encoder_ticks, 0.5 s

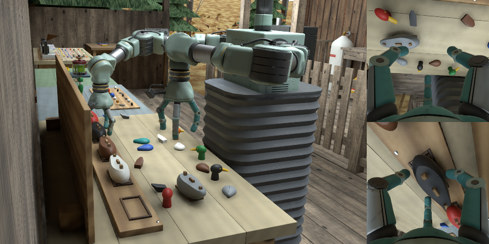R joints 93 24 -111 72 -107 85 -98, 601 -175 56, 1 0 -100, 48 -88 1, 82, tips 0 -49 146, 43 25 146, -42 25 146. L joints 96 49 -91 117 -122 112 -25, 440 228 166, 0 0 -100, 56 -83 0, 88, tips 0 52 147, 45 -26 147, -45 -26 147. Torso joints 403. Base. Camera 829 1241 507, -36 -89 -28, -93 36 4
3106,2327,789,2863,836,3021,931,82,0,-49,146,43,25,146,-42,25,146,3139,2609,1018,3380,664,3320,1767,88,0,52,147,45,-26,147,-45,-26,147,403,0,0,2048

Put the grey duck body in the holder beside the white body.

3185,2398,793,2967,841,3083,1050,82,0,-49,146,42,24,146,-43,25,146,3038,2738,970,3332,618,3194,1655,88,0,52,147,45,-26,147,-45,-26,147,403,0,0,2048
